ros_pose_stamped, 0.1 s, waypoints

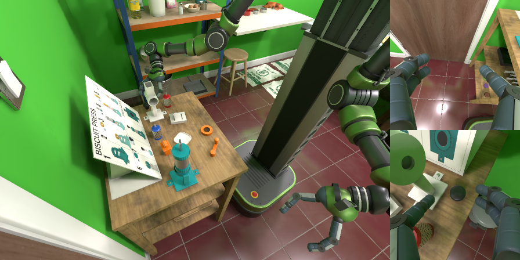R 545 -459 70, 64 30 -70, 43 -90 1, 67, tips 0 -43 146, 12 41 147, -12 41 147. L 437 354 131, 81 -9 -57, -11 -99 0, 82, tips 0 50 146, 12 -49 147, -12 -49 147. Base. Camera 743 302 662, -36 -55 -76, -85 53 1
right_pose: {position: {x: 0.5449, y: -0.4588, z: 0.0702}, orientation: {x: -0.900, y: -0.206, z: -0.376, w: 0.082}}
right_gripper: {position: 0.0666}
right_thumb: {thumb_x: 0.0000, thumb_y: -0.0426, thumb_z: 0.1458}
right_index: {index_x: 0.0115, index_y: 0.0410, index_z: 0.1468}
right_middle: {middle_x: -0.0115, middle_y: 0.0411, middle_z: 0.1468}
left_pose: {position: {x: 0.4374, y: 0.3535, z: 0.1305}, orientation: {x: 0.886, y: -0.050, z: 0.461, w: 0.026}}
left_gripper: {position: 0.0818}
left_thumb: {thumb_x: 0.0000, thumb_y: 0.0501, thumb_z: 0.1457}
left_index: {index_x: 0.0115, index_y: -0.0488, index_z: 0.1470}
left_middle: {middle_x: -0.0115, middle_y: -0.0488, middle_z: 0.1470}
base: {forward: 0.0000, left: 0.0000, turn_left: 0.000}

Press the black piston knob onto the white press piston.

right_pose: {position: {x: 0.5551, y: -0.4564, z: 0.0517}, orientation: {x: -0.900, y: -0.206, z: -0.376, w: 0.082}}
right_gripper: {position: 0.0568}
right_thumb: {thumb_x: 0.0000, thumb_y: -0.0382, thumb_z: 0.1458}
right_index: {index_x: 0.0115, index_y: 0.0366, index_z: 0.1468}
right_middle: {middle_x: -0.0115, middle_y: 0.0366, middle_z: 0.1468}
left_pose: {position: {x: 0.4372, y: 0.3530, z: 0.1307}, orientation: {x: 0.887, y: -0.050, z: 0.458, w: 0.025}}
left_thumb: {thumb_x: 0.0000, thumb_y: 0.0503, thumb_z: 0.1457}
left_index: {index_x: 0.0115, index_y: -0.0492, index_z: 0.1470}
left_middle: {middle_x: -0.0115, middle_y: -0.0492, middle_z: 0.1470}
base: {forward: -0.0004, left: 0.0008, turn_left: 0.000}
